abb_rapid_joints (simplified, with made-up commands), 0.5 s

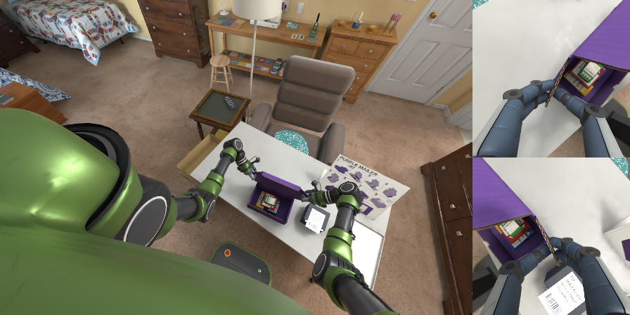R joints 8 13 70 42 -107 23, 547 -157 903, 29 38 -88, 79 -61 0, 0, tips 0 -7 144, 12 5 145, -12 12 146. L joints 5 14 70 43 -106 25, 550 136 904, 29 -38 -88, -79 -61 0, 0, tips 0 9 144, 12 -3 144, -12 -9 146. Torso joints 792. Base. Camera 98 30 1784, 48 24 -84, 44 -90 0
T_ROB_R: MoveAbsJ [7.9,13.4,70.1,41.8,-107.0,23.4], v10, fine, tool0;
T_ROB_R: g_MoveTo 0.0;
T_ROB_R: Set_thumb [0.0,-6.7,144.2];
T_ROB_R: Set_index [11.5,4.5,145.0];
T_ROB_R: Set_middle [-11.5,11.7,146.0];
T_ROB_L: MoveAbsJ [5.4,13.5,69.9,42.6,-105.6,25.2], v10, fine, tool0;
T_ROB_L: g_MoveTo 0.0;
T_ROB_L: Set_thumb [0.0,8.8,143.9];
T_ROB_L: Set_index [11.5,-2.9,144.3];
T_ROB_L: Set_middle [-11.5,-9.2,146.5];
Set_torso [791.5];
Set_base [0.0,0.0,0.0];

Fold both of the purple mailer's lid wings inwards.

T_ROB_R: MoveAbsJ [3.3,-0.5,86.8,47.7,-87.1,46.4], v150, fine, tool0;
T_ROB_R: Set_thumb [0.0,13.3,133.1];
T_ROB_R: Set_index [11.5,-10.3,138.0];
T_ROB_R: Set_middle [-11.5,-6.7,137.8];
T_ROB_L: MoveAbsJ [0.3,-0.1,86.3,47.9,-85.0,48.5], v150, fine, tool0;
T_ROB_L: Set_thumb [0.0,-11.5,132.7];
T_ROB_L: Set_index [11.5,9.1,138.0];
T_ROB_L: Set_middle [-11.5,10.9,136.4];
Set_base [0.0,0.2,0.0];
